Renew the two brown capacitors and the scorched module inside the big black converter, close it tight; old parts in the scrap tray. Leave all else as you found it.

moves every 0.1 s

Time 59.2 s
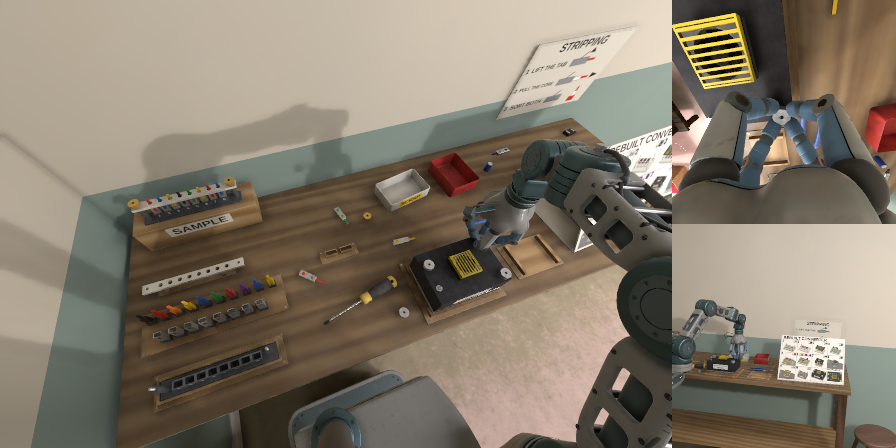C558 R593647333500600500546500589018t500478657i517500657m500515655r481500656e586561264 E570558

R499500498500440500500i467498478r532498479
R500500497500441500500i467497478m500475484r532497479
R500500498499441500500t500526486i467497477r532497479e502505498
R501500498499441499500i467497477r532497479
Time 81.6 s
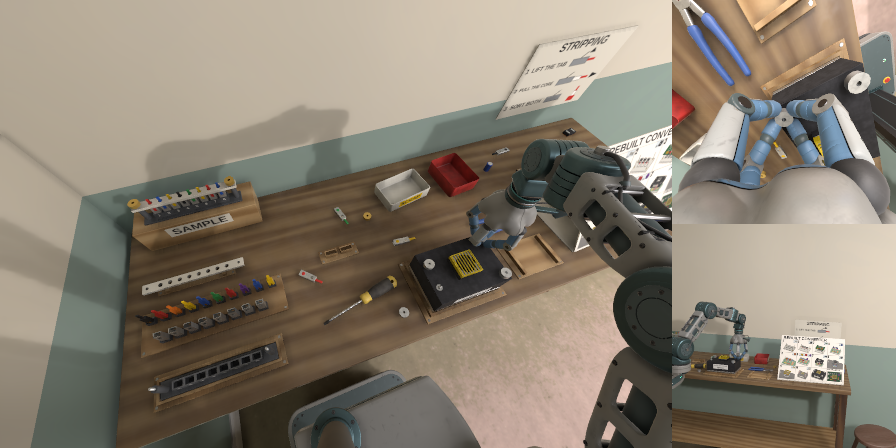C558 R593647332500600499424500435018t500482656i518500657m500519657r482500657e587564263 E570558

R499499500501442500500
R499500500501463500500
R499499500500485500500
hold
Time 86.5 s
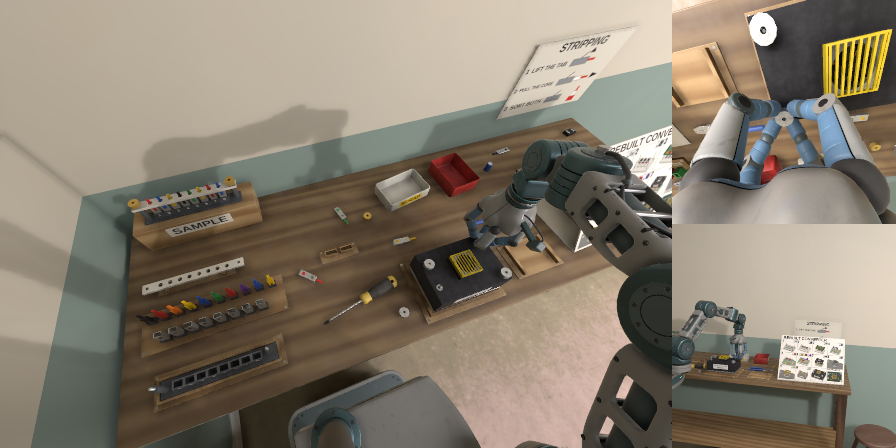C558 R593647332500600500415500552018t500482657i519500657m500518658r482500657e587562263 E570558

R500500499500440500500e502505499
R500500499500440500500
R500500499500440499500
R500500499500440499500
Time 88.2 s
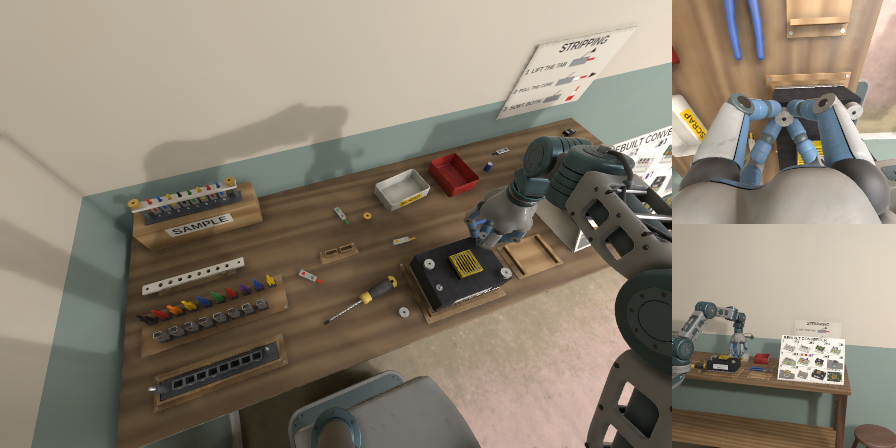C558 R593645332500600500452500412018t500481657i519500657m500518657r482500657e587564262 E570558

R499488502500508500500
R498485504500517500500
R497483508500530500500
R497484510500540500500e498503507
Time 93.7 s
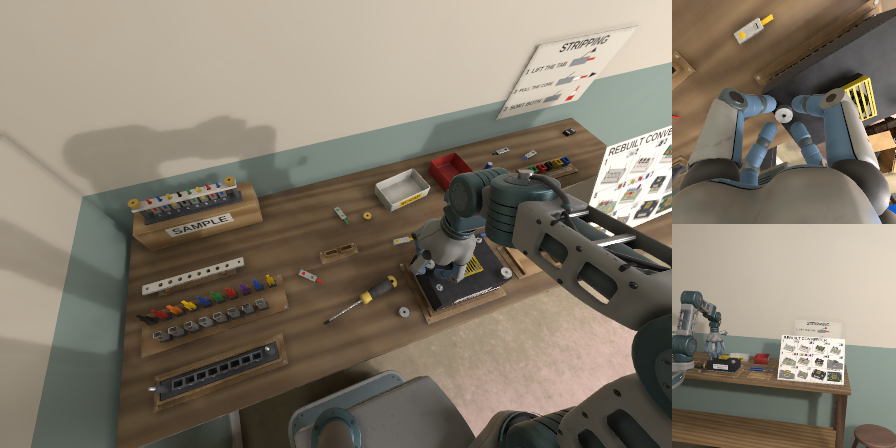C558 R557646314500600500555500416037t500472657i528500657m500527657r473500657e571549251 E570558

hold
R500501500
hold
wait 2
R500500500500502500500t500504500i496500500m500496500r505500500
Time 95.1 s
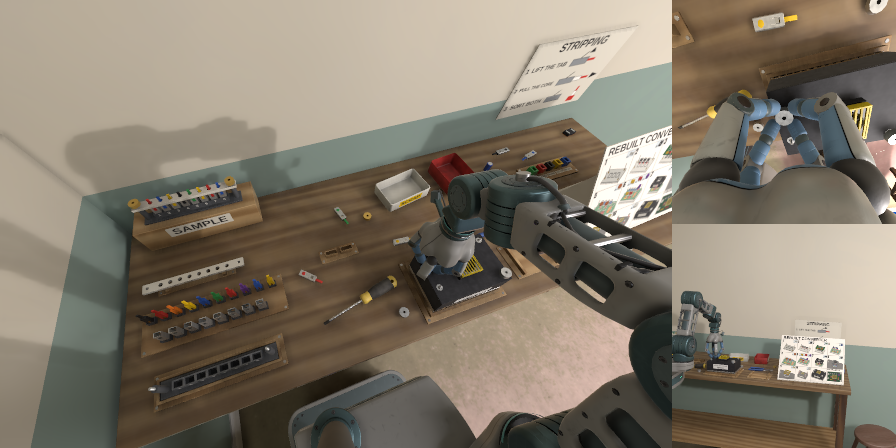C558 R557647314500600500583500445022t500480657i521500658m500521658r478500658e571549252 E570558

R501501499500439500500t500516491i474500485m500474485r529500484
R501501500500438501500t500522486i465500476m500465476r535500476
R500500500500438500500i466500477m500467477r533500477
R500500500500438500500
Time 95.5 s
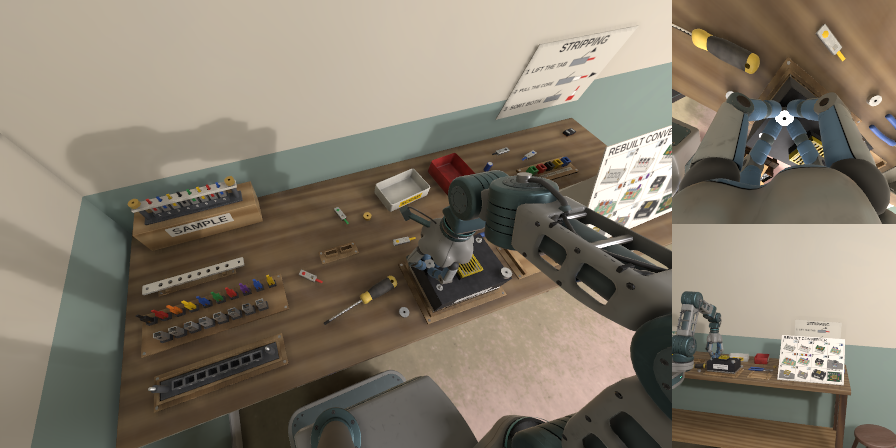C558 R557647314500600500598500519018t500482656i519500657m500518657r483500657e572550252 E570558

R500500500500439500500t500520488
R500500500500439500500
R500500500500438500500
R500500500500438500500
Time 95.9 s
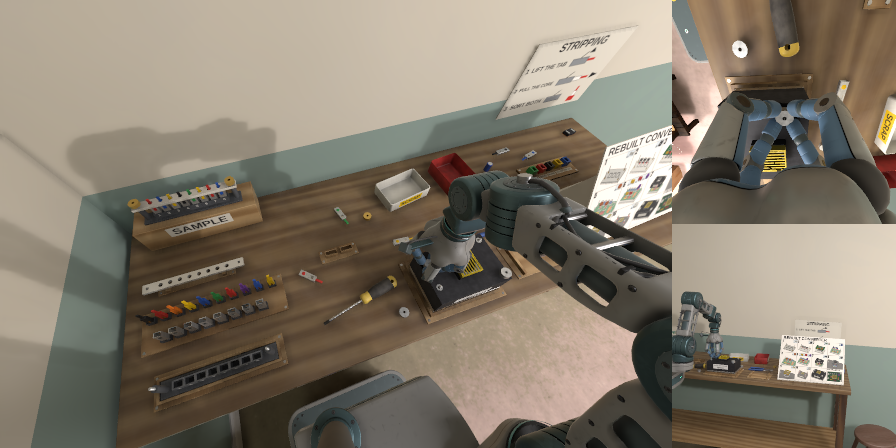C558 R557647314500600501538499593018t500482656i519500657m500518657r483500657e572550251 E570558

R500500500499438500500
R500500500499439500500
R499500500500439500500
R499500500500438500500
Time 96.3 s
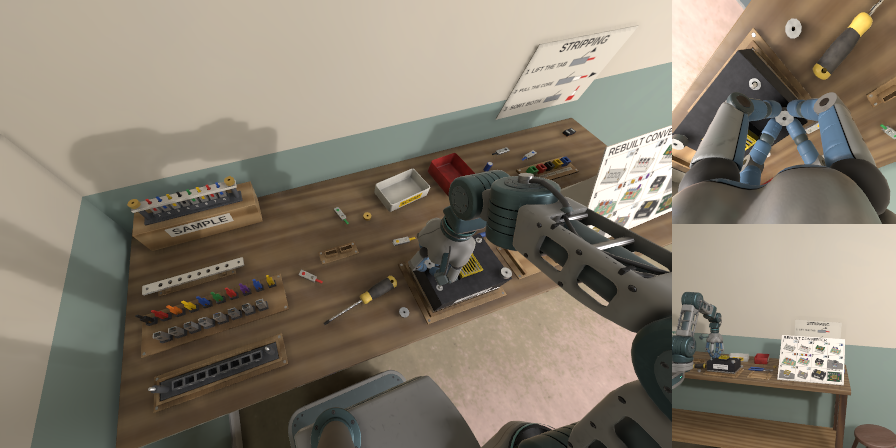C558 R557647314500600500453500588018t500482656i519500657m500518657r483500657e572550251 E570558

R499500499500438500500
R499500499499438500500
R499500499500439500500
R499500499500439500500e502504499
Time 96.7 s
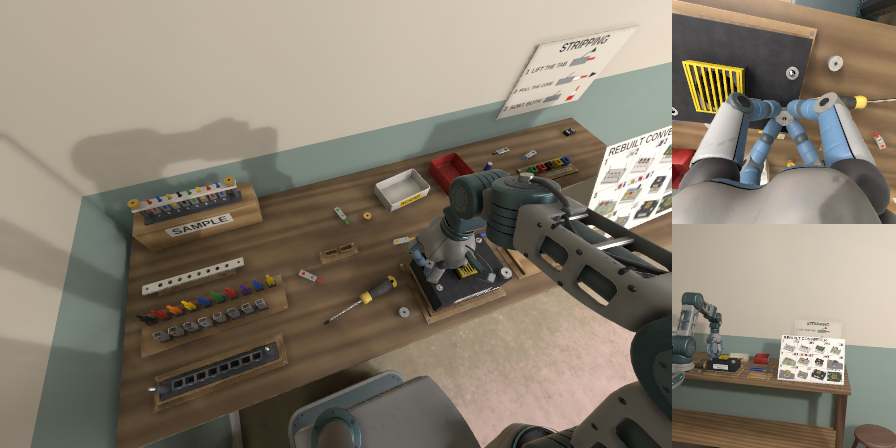C558 R557647314499600500402499519018t500482656i519500656m500518657r483500657e573551251 E570558

R499500499500438500500
R500500499500438499500
R500500499500438499500
R500500499500439500500
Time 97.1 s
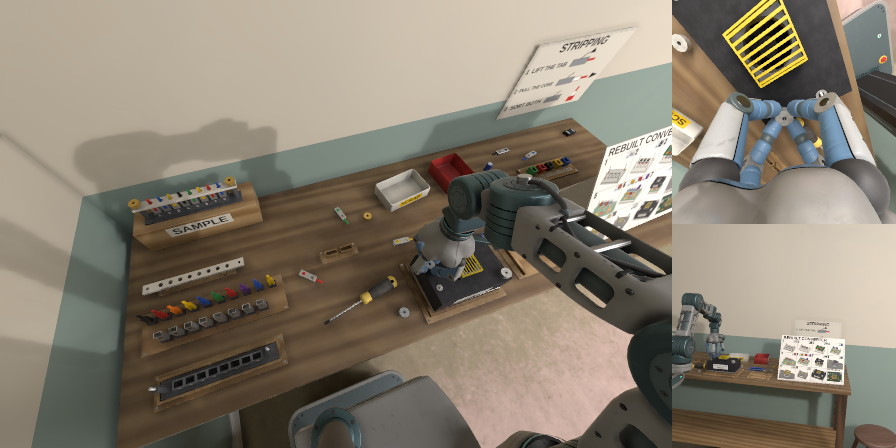C558 R557647314500600500423500436018t500482656i519500657m500518657r483500657e573552251 E570558

R501500499500439500500
R501500499500439500500
R501500499500443500500
R501500499500463500500
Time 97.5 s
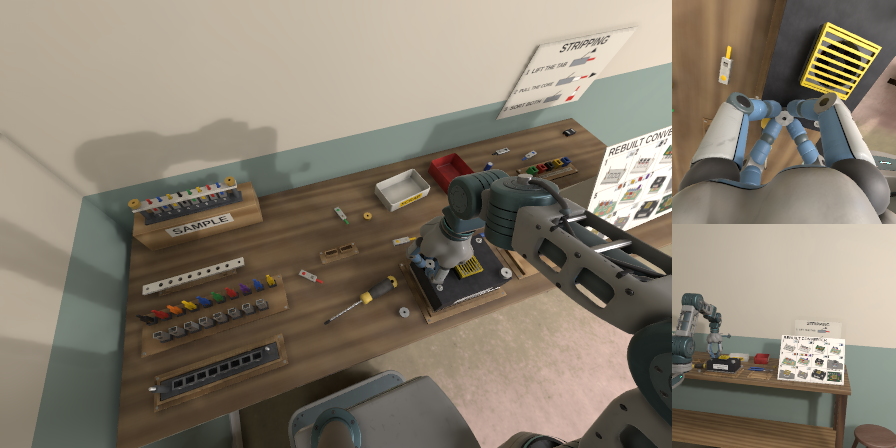C558 R557647314500600500495500400018t500482656i519500656m500518657r483500657e573552251 E570558

R501500499500485500500
Rt500520489m501468478r533499478
Ri467499477m501468478r533499478
Ri467499477m501468478r533499477
R501500500501500500500t500510495i482500491m501483491r518500491
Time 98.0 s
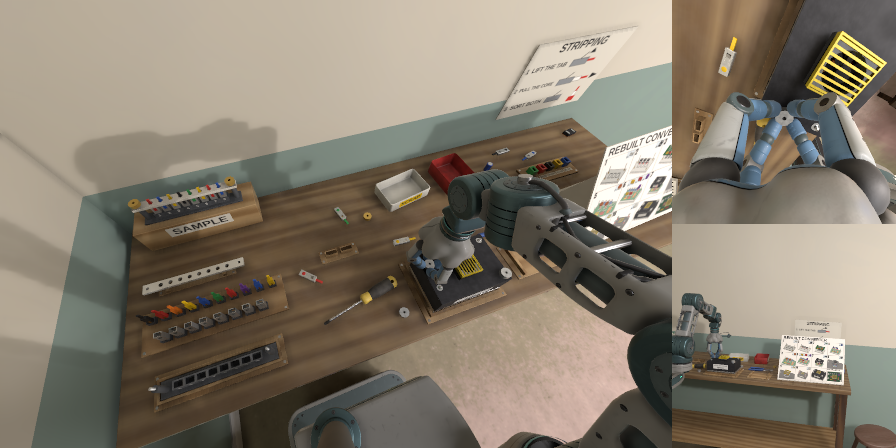C558 R557647314500600500501500400018t500482656i519500656m500518656r483500657e573552251 E570558

R501500500501498500500t500500499i500500501m500501500r501500500
R501500500500511500500t500498500i502500500m500502500r498500500
R501500500500536500500t500496500i504500500m500504500r496500500
R501500500500555500500t500494500i506500499m500506499r493500499
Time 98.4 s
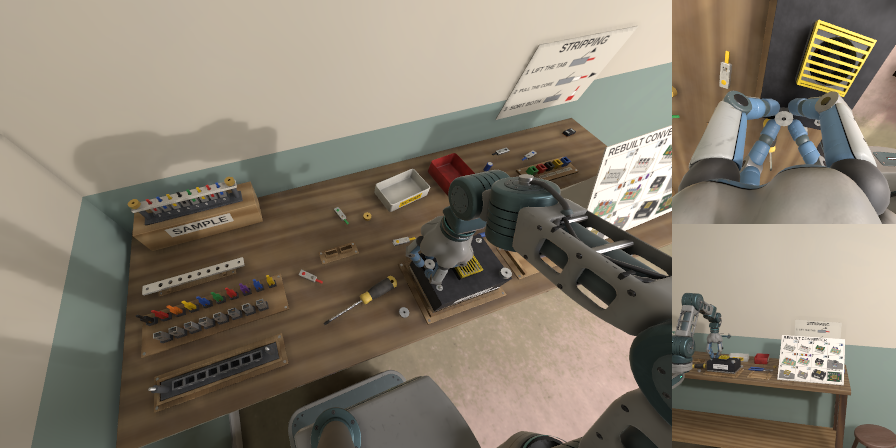C558 R557647314500600500471500404025t500478656i522500657m500522657r477500658e573552251 E570558

R500500500500562500500t500493501i506500500m500507500r493500499
R500500500500563500500t500496501m500505500r495500498
R501500500500563500500m500502501r498500499
R500500500500562500500t500500501r500500501
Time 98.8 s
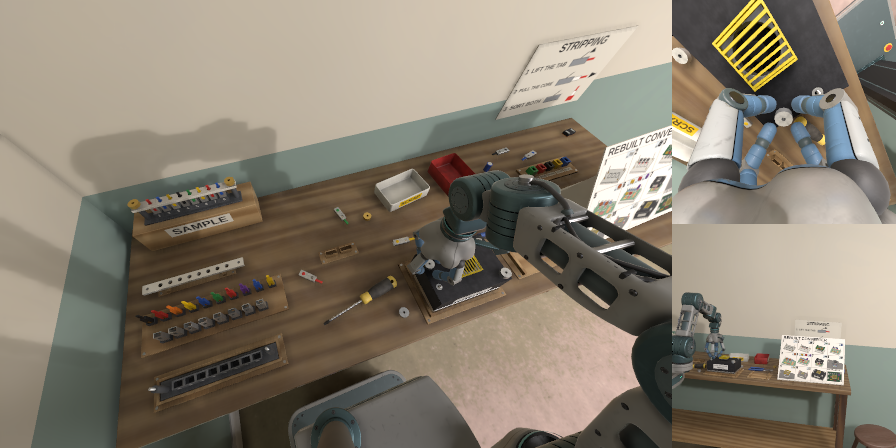C558 R557647314500600500407500464036t500473657i527500657m500527657r471500657e573551251 E570558

R499500500499562500500r501500501e500503502
R500500500499562500500
R500500500500563500500
R500500500500563500500
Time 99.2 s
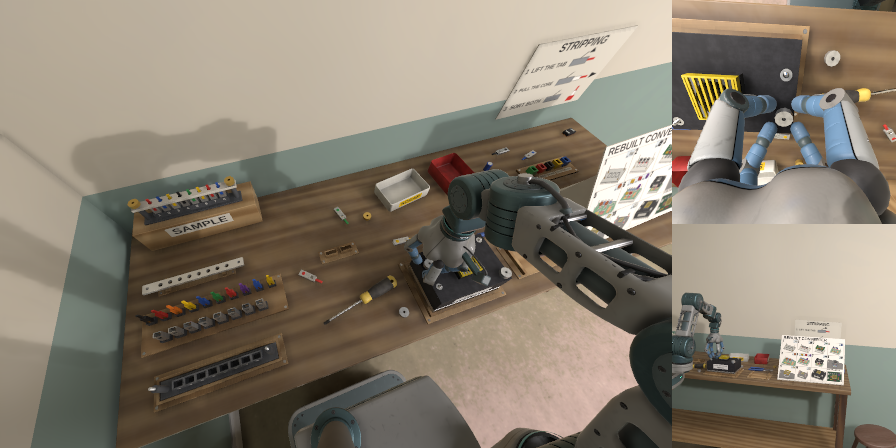C558 R557647314500600500408500540036t500473658i527500657m500527657r472500657e573552251 E570558

R500500500500562500500
R501500500500562500500
R500500500500562500500
R499500500500562501500
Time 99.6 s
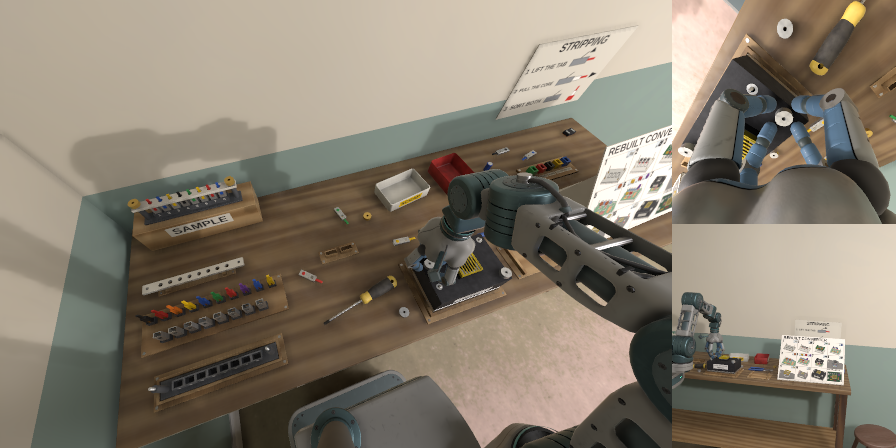C558 R557647314500600500485500599036t500473658i527500657m500527657r472500657e573551251 E570558

R500500500500563500500
R501500499500563500500
R500500500500562500500
R500500500500562500500t500499500
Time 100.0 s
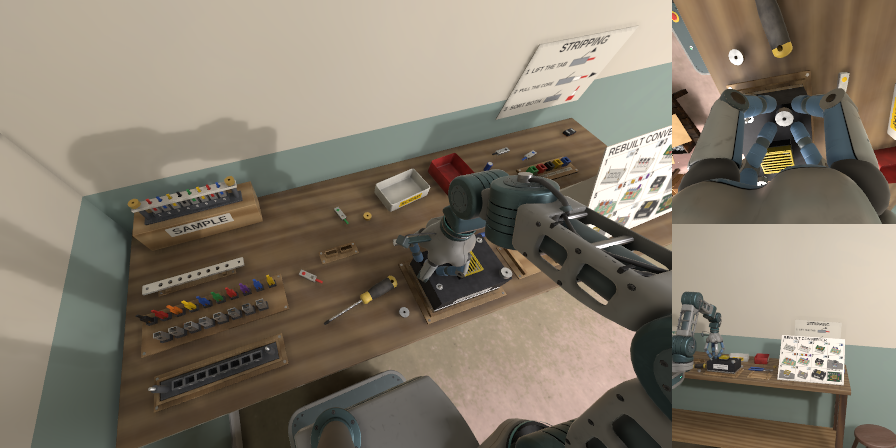C558 R557647314500600500568500573035t500473658i527500657m500527657r472500657e572550251 E570558

R501500500500563500500
R500500500500563500500
R500500500501562500500e501501499
R500500500501562500500
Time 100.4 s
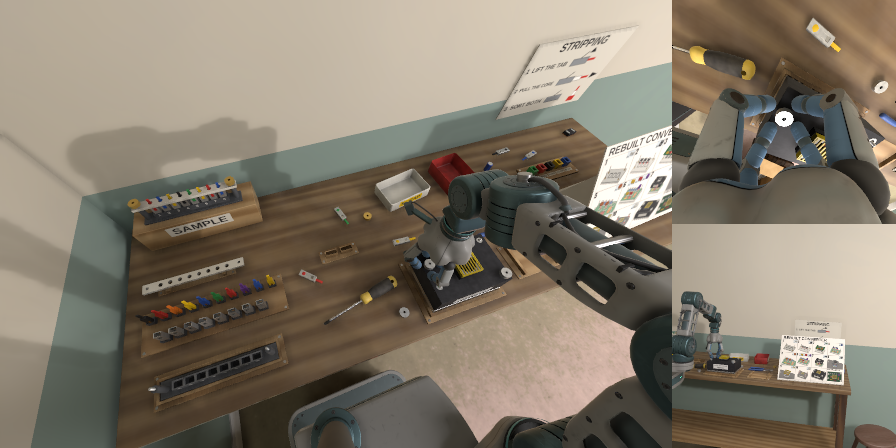C558 R557647314500600500600500492036t500472658i527500657m500527657r472500657e572550251 E570558

R501500499500562500500m500501500
R500500500500562500500
R499500500500562500500
R501500500500550500500t500502499
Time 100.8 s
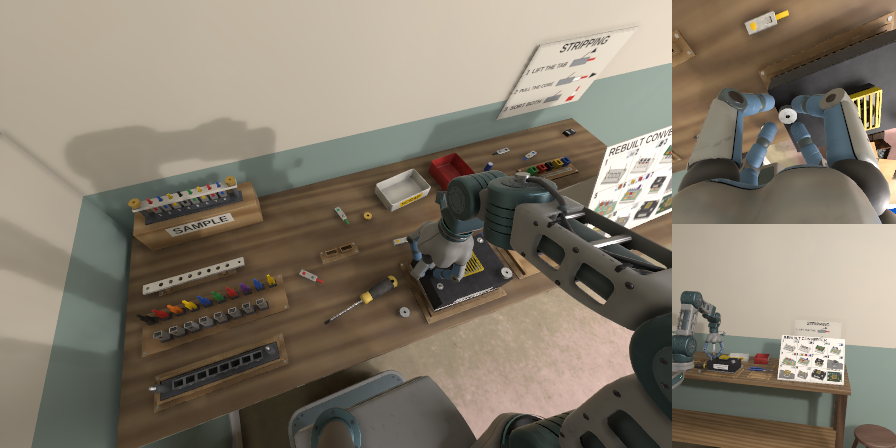C558 R556647314500600500560500420039t500470658i529500657m500528657r472500657e572549252 E570558

R505500502501527500500
Rt500504499i497500500
R504501501500502500500t500502500
hold
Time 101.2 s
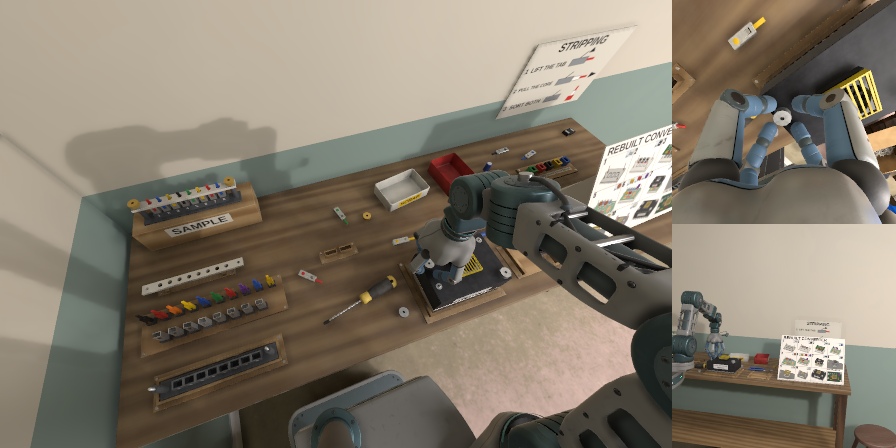C558 R557647314500600500547500412036t500473657i528500657m500527657r472500657e571549252 E570558

Rt500499500
R499500500t500505500i495500500m500496500r505500500
R499500499500502500500
R498501499500503500500i495500500m500495500r505500500
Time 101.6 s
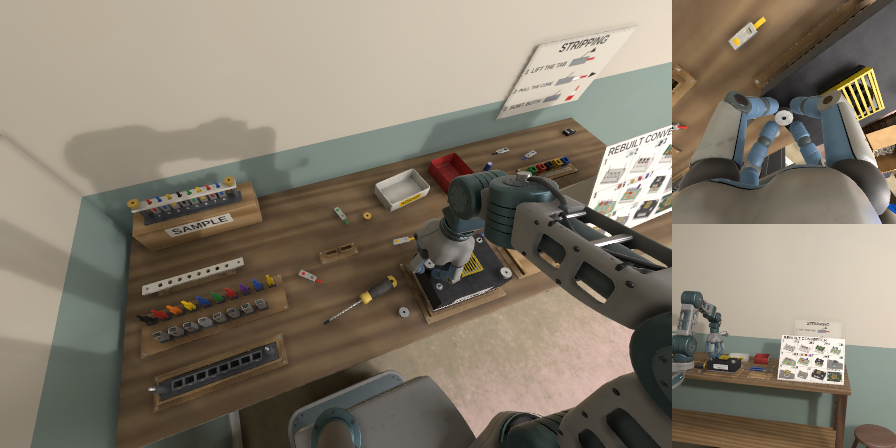C558 R557647314500600500545500411028t500478657i524500657m500525657r476500657e571549252 E570558

Rt500505500i495500500m500495500r505500500
R500501500500501500500t500505500i495500500m500496500r505500500
Rt500502500i499500500m500495500r505500500
R500501499500496500500t500499500m500495500r505500500
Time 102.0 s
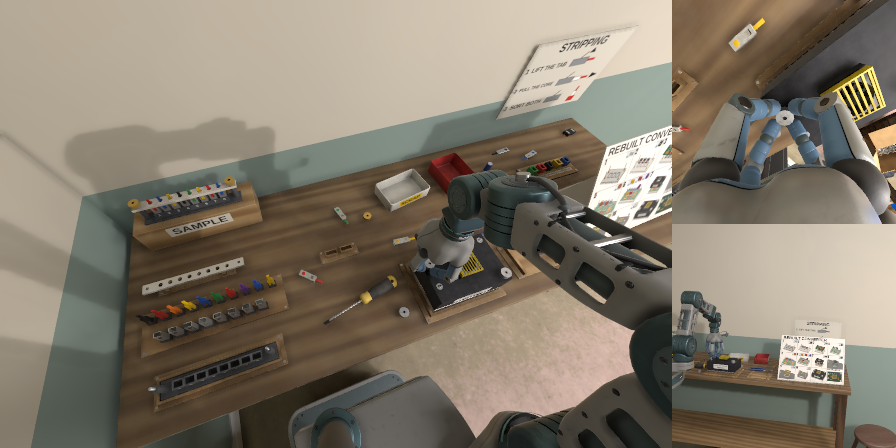C558 R557647315500600501544500410022t500480658i522500658m500521658r481500658e571549252 E570558

R500501499499475500500t500502499i497500499m500499499r502500499
R500501500499453500500t500512495i483500492m500487493r514500493
R501501500500441500500t500521489i470500483m500474484r526500483
R500501500500438500500t500525485i463500476m500466477r534500476
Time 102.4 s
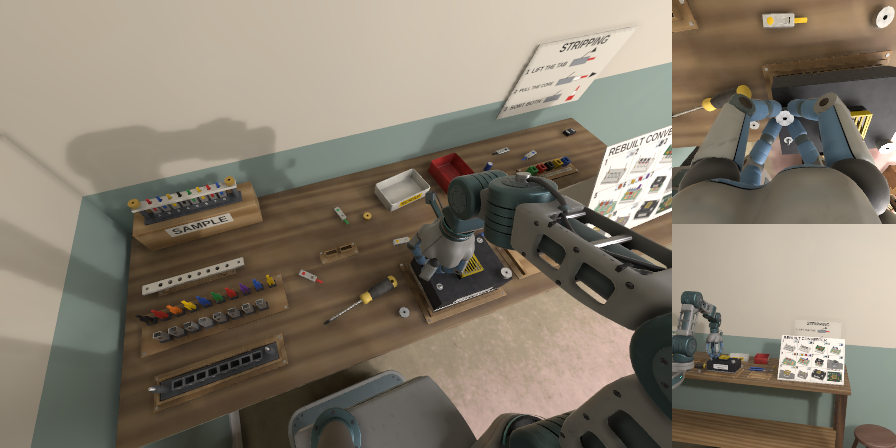C558 R557647314500600500590500456018t500482657i520500657m500519657r483500657e571549252 E570558

R500500500500438500500m500466477
R500500500500438500500i465500476
R500500500500438501500
R500500500499439500500
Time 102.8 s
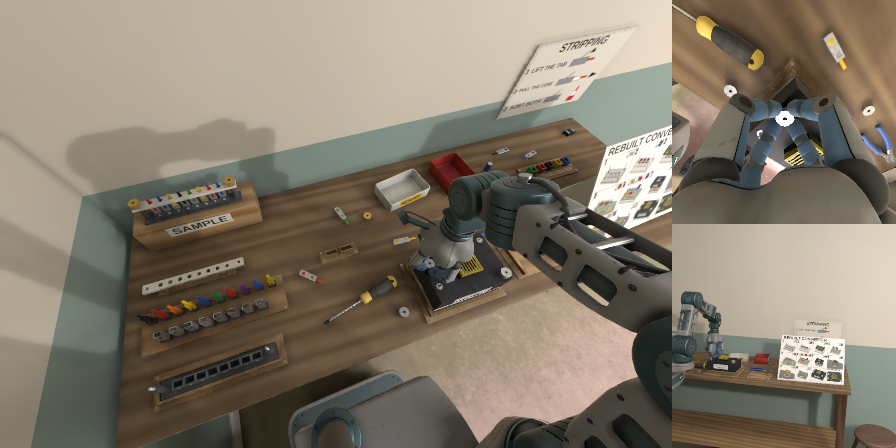C558 R557647314500600500591500542018t500482657i519500657m500519657r483500657e572550251 E570558

R500500500499439500500
R499500500500438500500
R499500500500438500500
R499500500500438500500
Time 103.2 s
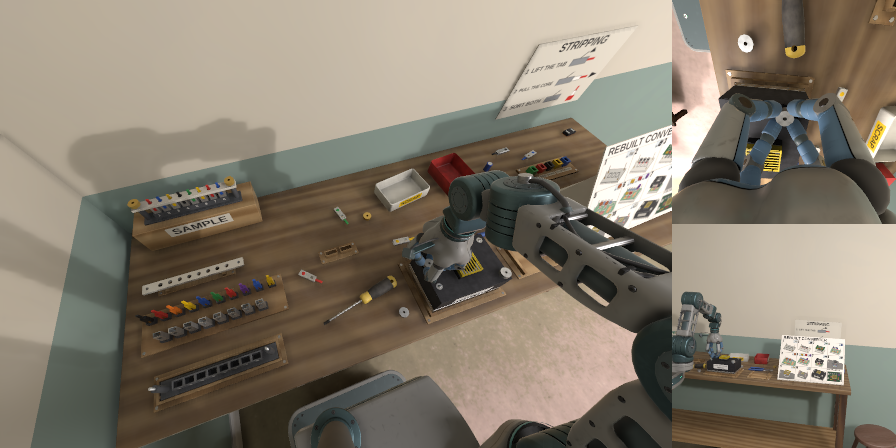C558 R557647314500600500526500597018t500482657i519500657m500519657r483500657e572550251 E570558

R498500500500438500500
R498500500500438500500
R498500500500439500500
R498500500499439500500
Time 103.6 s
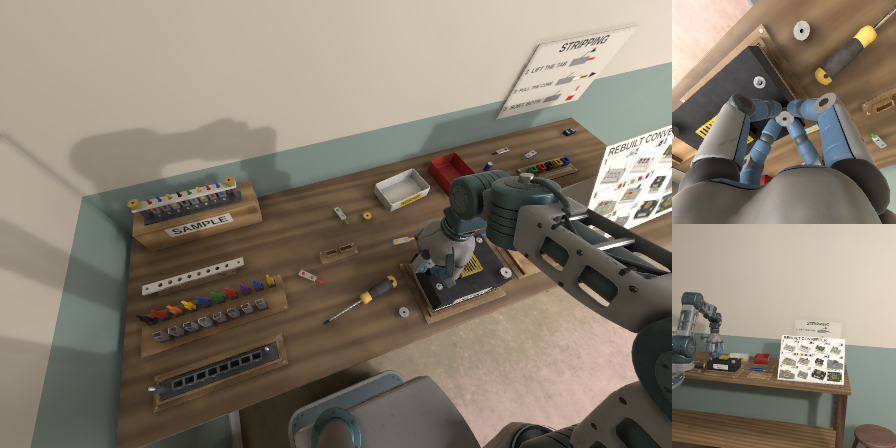C558 R557647315500600500442500582018t500482657i519500657m500519657r483500657e573551251 E570558

R498500499500438500500
R498500499500438500500
R498500499500438500500
R498500499500438499500
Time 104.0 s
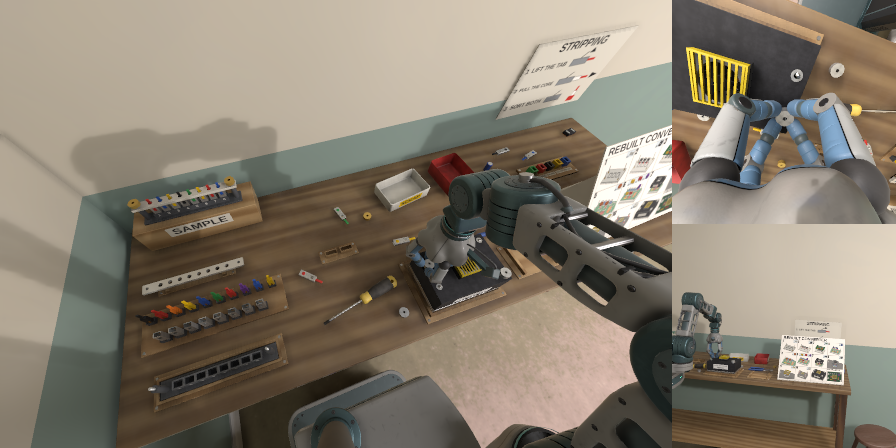C558 R557647315500600500400500507018t500482657i519500657m500519657r483500657e573551251 E570558

R499500499500438500500
R499500499500439500500
R500500498500439500500
R500500498500438500500e502504498
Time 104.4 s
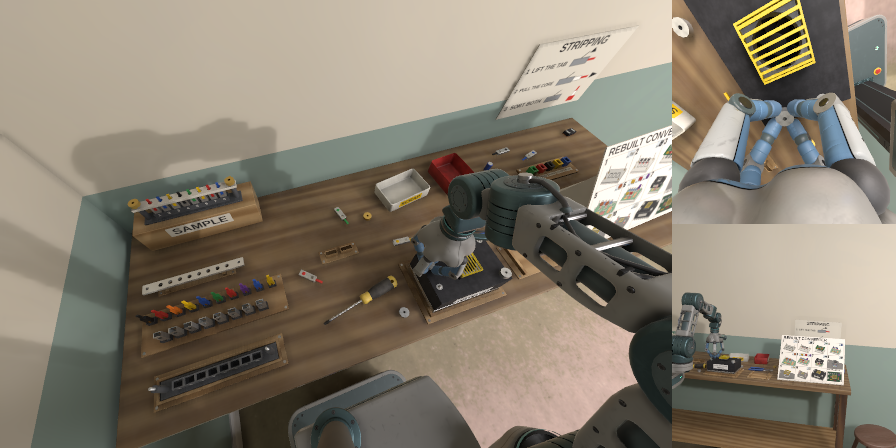C558 R557647314500600500432500427018t500482657i519500657m500519657r483500657e573551251 E570558

R500501499500438500500
R500501499500443500500
R500501499500463500500
hold
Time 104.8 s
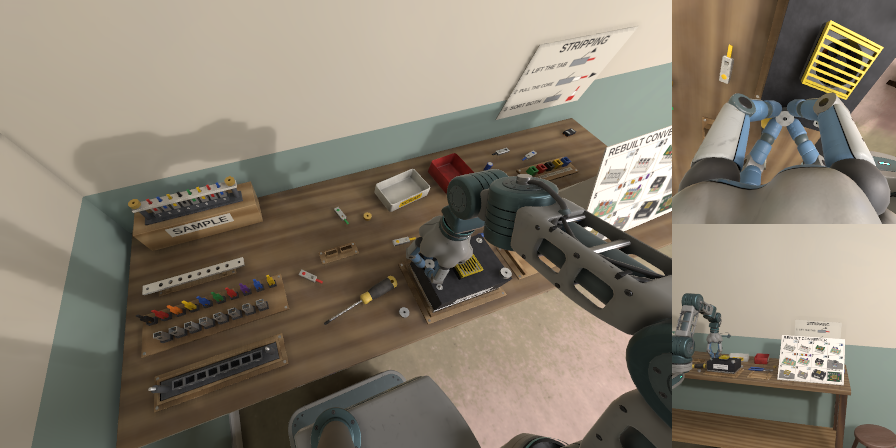C558 R557647314500600500491500400018t500482657i519500657m500519657r483500657e573553251 E570558

hold
R501500499500500500500
hold
Rt500522487m501466477
R501500499500500500500t500512494i481500490m500482490r518500490
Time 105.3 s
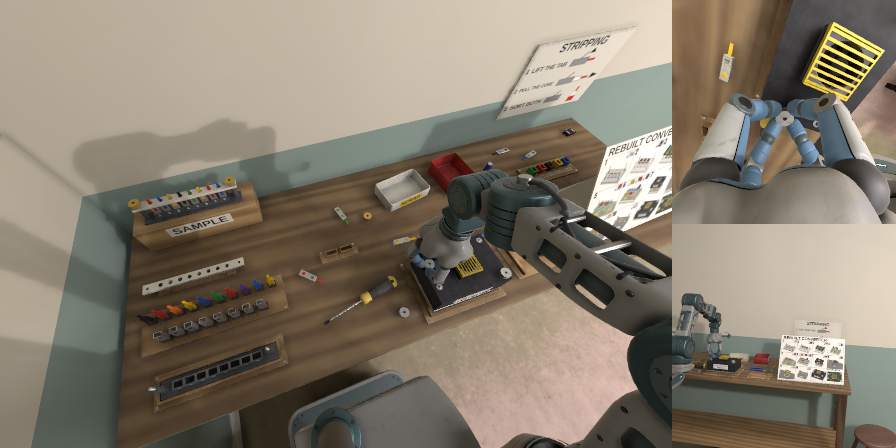C558 R557647314500600500492500400018t500482657i519500657m500519657r483500657e573552251 E570558

R501500499500498500500t500501500i501500500m500501500r501500500
R501500499500510500500t500498500i502500500m500502500r498500500
R501500499500535500500t500496500i504500500m500504500r496500500
R501501499500554500500t500493500i507500500m500507500r492500500
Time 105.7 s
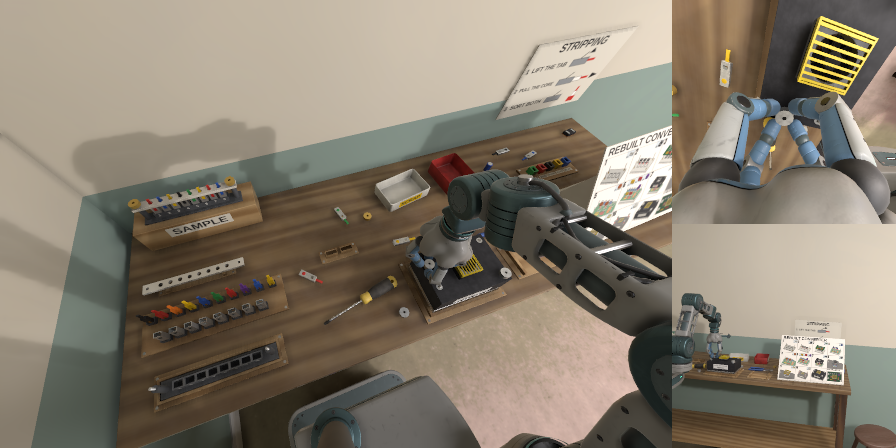C558 R557647314500600500482500402023t500480657i522500657m500521657r480500657e573552251 E570558

R500500500500561500500t500493500r491500500
R500500500500562500500t500493500r492500500
R500500500500562500500t500497500r496500500
R500500500500561500500t500499500r499500500
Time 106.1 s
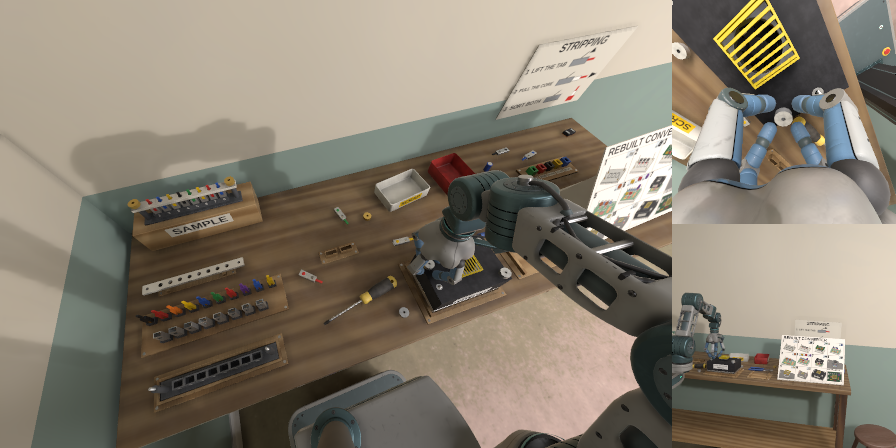C558 R557647314500600500408500460037t500471657i528500657m500527657r471500657e573552251 E570558

R500500501500561500500t500501500i499500500r501500500
R499500501499561500500i499500500
R499500500499561500500t500501500
R500500499500562500500r501500500
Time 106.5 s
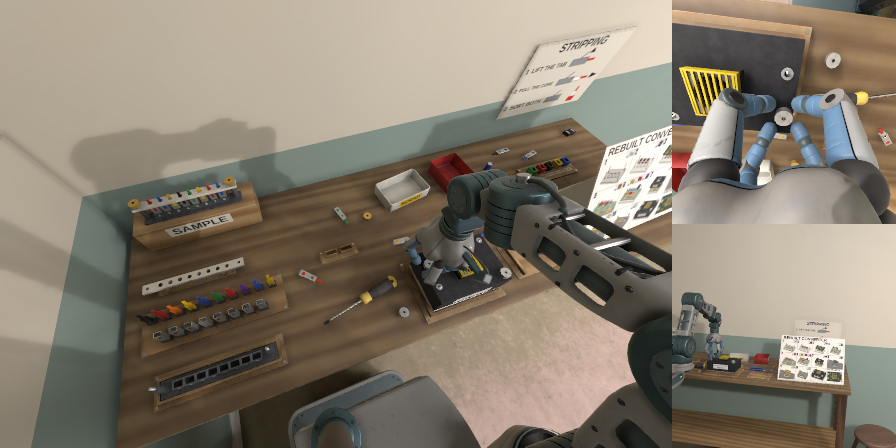C558 R557647314500600499411500545037t500472657i527500657m500528657r472500657e573551251 E570558

R500500500501562500500
R500500500500561500500i501500500
R501500500500561500500e501502500
R500500500500561500500
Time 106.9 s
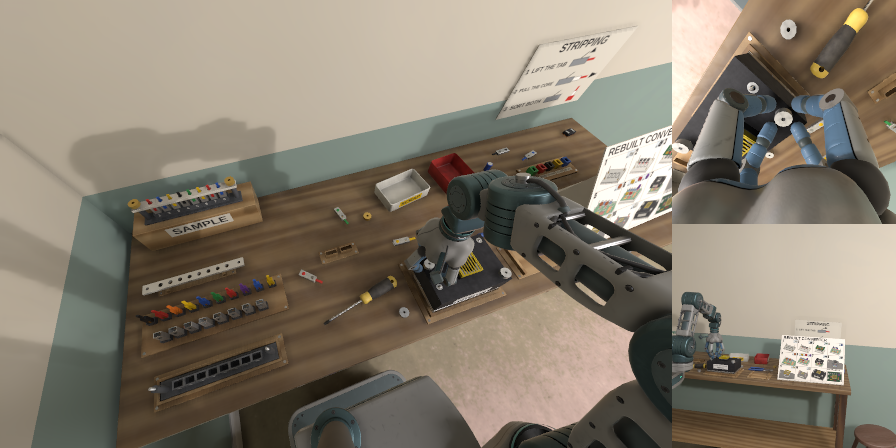C558 R557647314500600500479500598036t500472657i527500657m500527657r473500657e573551251 E570558

R501500499500562501500
R500500500500561501500
R500500500500561500500
R500500499500561500500
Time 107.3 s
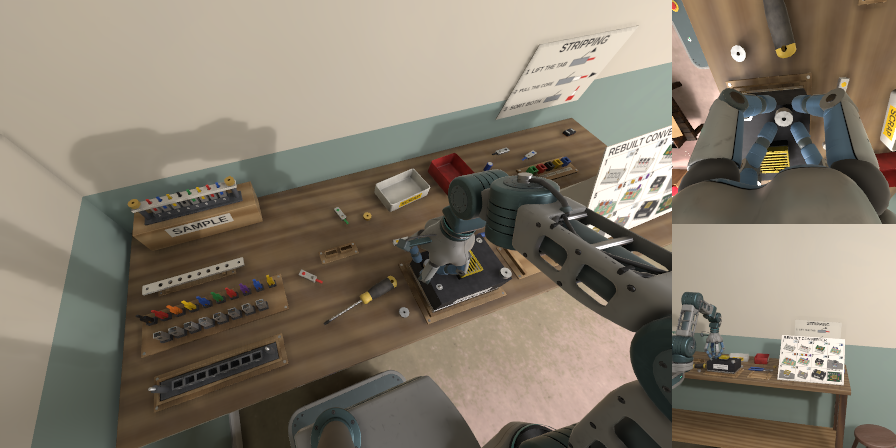C558 R557647314500600500553500585036t500472657i528500657m500527657r473500657e572551251 E570558

R500500500500562500500
R501500500500562500500
R500500500500561500500
R500500500500561500500
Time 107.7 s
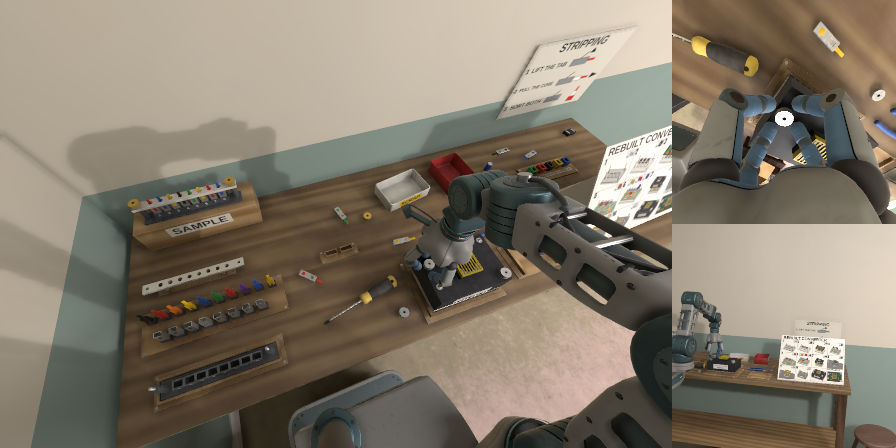C558 R557647314500600500600500502036t500472657i528500657m500527657r473500657e572550252 E570558

R500500500500561500500
R500500500500561500500
R500500500500562500500
R500500500500549500500e501501500
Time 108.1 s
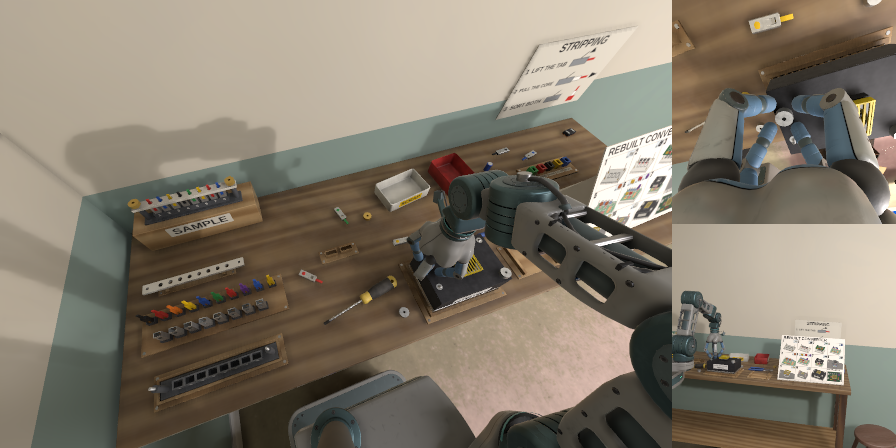C558 R557647314500600500565500424036t500472657i528500657m500527657r473500657e571549252 E570558

R500500499500525499500
hold
R500500500500500500500
hold
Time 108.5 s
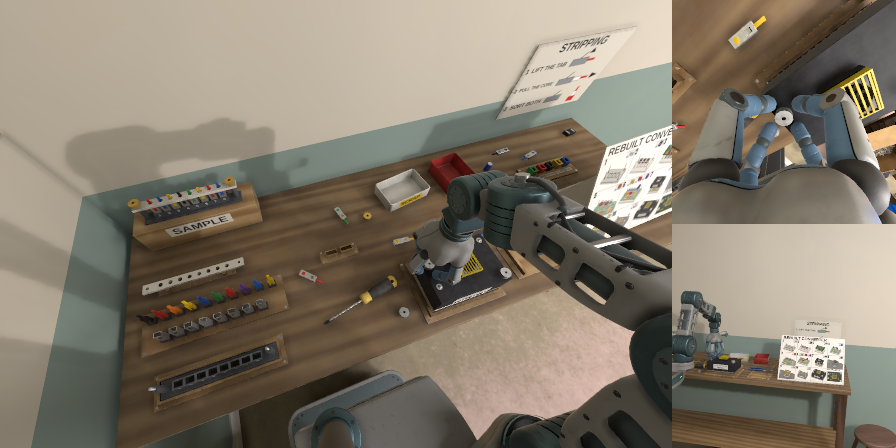C558 R557647314500600500546500411036t500473657i528500657m500527657r473500657e572549251 E570558

hold
R501500500500502500500t500504500i495500500m500496500r504500500
R501500500500503500500
R501500500500503500500t500504500m500496500r505500500
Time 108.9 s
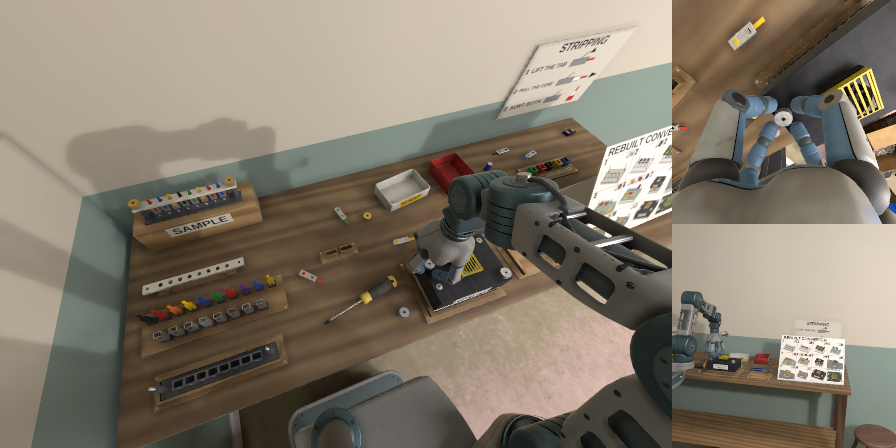C558 R557647314500600500545500410031t500475657i525500657m500525657r475500657e572549252 E570558

Rt500505500i495500500m500496500r505500500
Ri495500500m500496500r505500500
R500500500500496500500t500505500m500496500r505500500
R500500500500475500500t500499500i495500500m500496500r499500500
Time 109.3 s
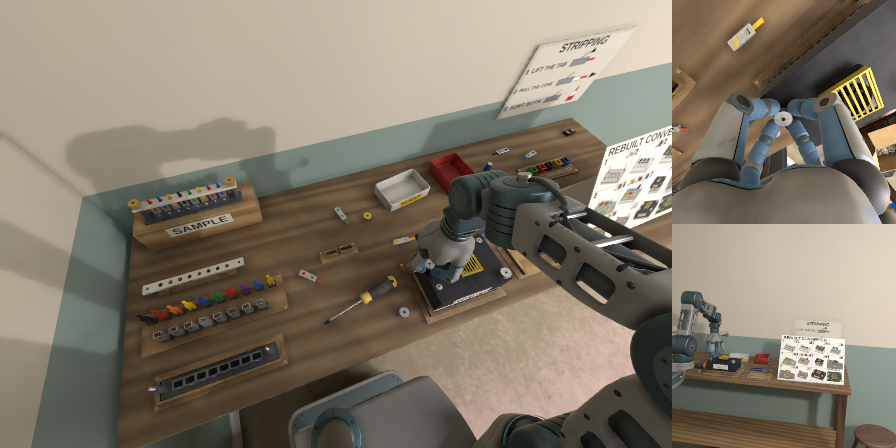C558 R557647314500600500545500411023t500479658i520500657m500521657r479500658e572549252 E570558

R500500500500453500500t500499500i499500500m500498500
R500500499500441500500t500509496i487500494m500487494r515500493
R500500500500439500500t500519490i475500485m500475485r529500484
R500500500500438500500t500526485i465500476m500467478r537500476
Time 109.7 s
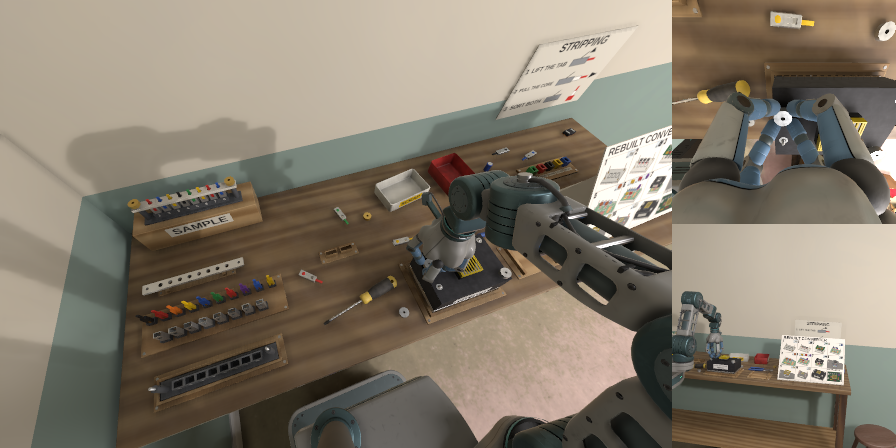C558 R557647314500600500590500456020t500480657i518500657m500519657r480500657e572550251 E570558

R500500500500438500500
R500500499500438500500
R500499499500439500500t500523487
R501499499500439500500
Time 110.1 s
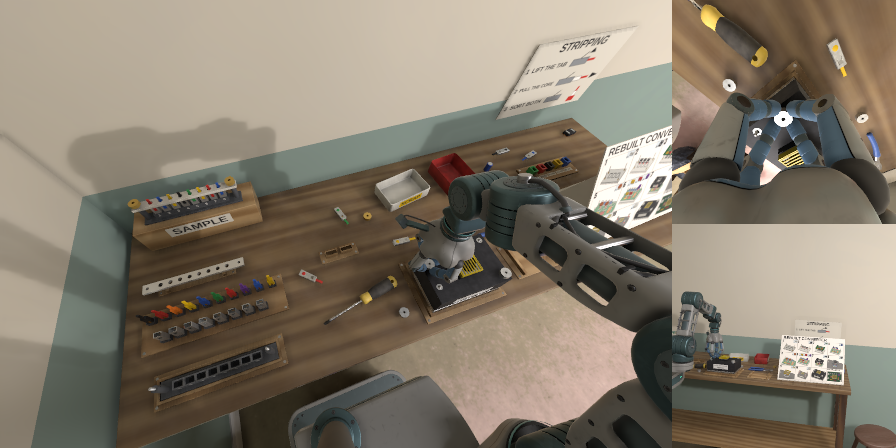C558 R557647314500600500586500551018t500481657i518500657m500518656r481500657e572550251 E570558

R501500499500438500500
R501500499500438500500
R501499500500439500500
R501499500500439500500
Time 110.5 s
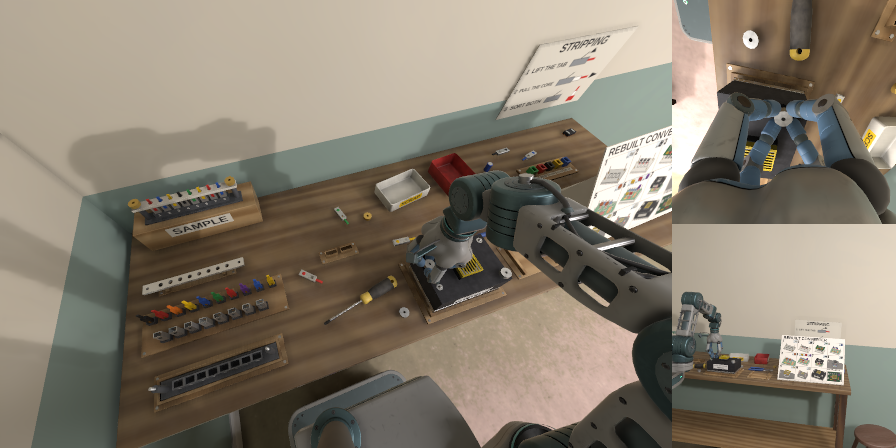C558 R557647314499600500515500599018t500481657i518500657m500518656r481500657e573550251 E570558

R501500500500439499500
R501500500500439499500
R501500500500439500500
R502500500500438500500
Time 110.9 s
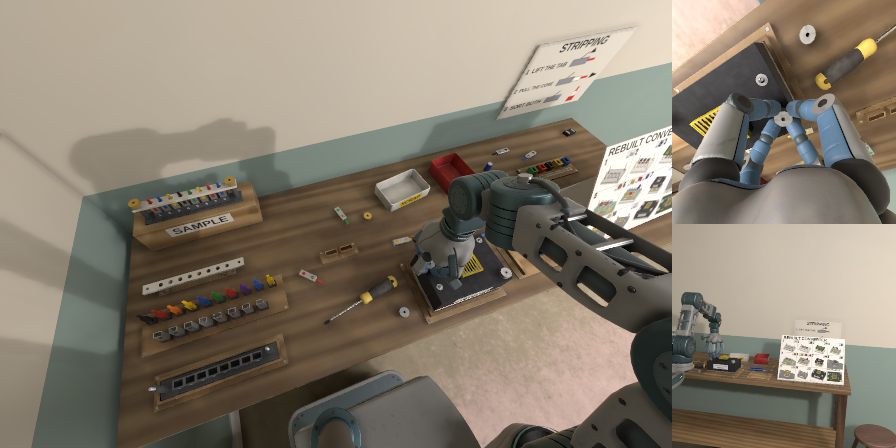C558 R557647314500600500442500581018t500481657i518500657m500518656r481500657e573551251 E570558

R502500500500438500500
R501500500500439499500i466499476m500468478r534499477
R501500500500439499500
R501500501500439500500
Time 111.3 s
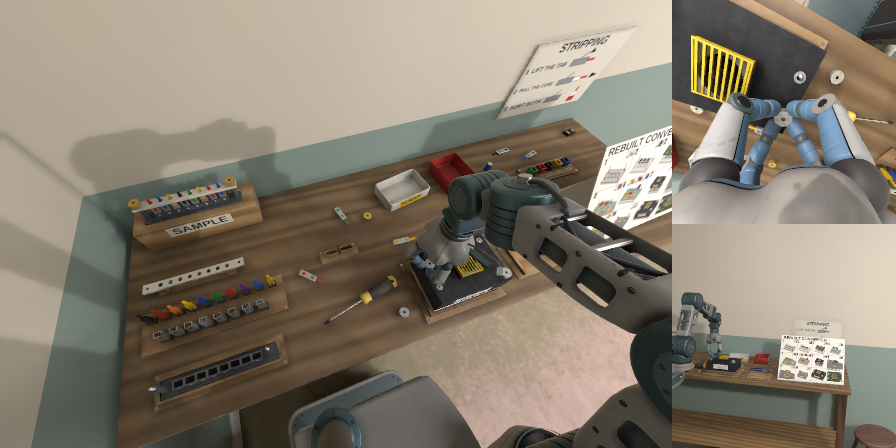C558 R557647314500600500400500495018t500481657i518500657m500518656r481500657e573551251 E570558

R501500501500439500500
R501500501500439500500e502504498
R501500501501438500500i466499476r534499477
R500500501501438500500i466499476r534499477
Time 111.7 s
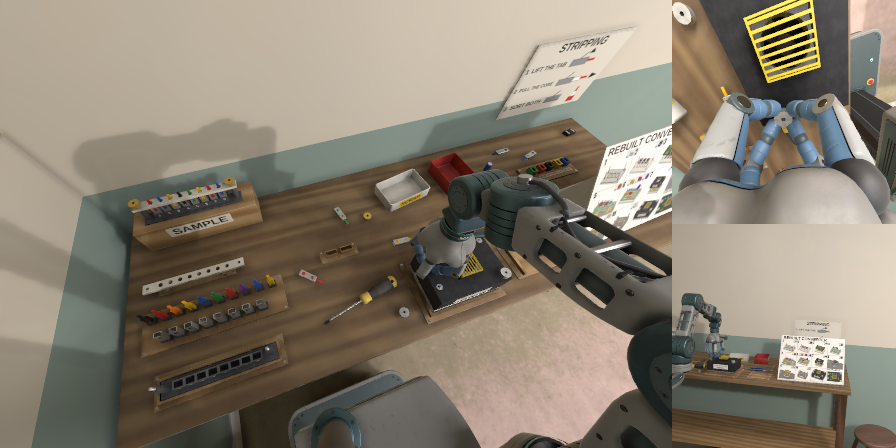C558 R557647314500600499432500427018t500481656i518500657m500518656r481500657e574552251 E570558

R500500501500442500500i466499476r534499477
R500500501500463500500i466499476r534499477
Ri466499476r534498477
R500500501501498500500i466498476r534498477
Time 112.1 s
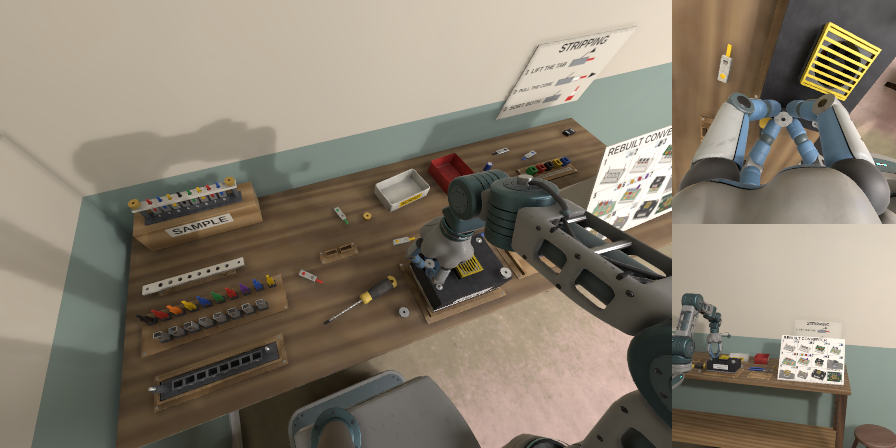C558 R557647314500600500491500400018t500481657i518500657m500518656r481500657e573553251 E570558

Ri466498476r534498477
Ri466498476r534498477
R500500501500499500500t500512494i482499489m500483490r519499490
R500500501500497500500t500501500i501500500m500501500r501500500
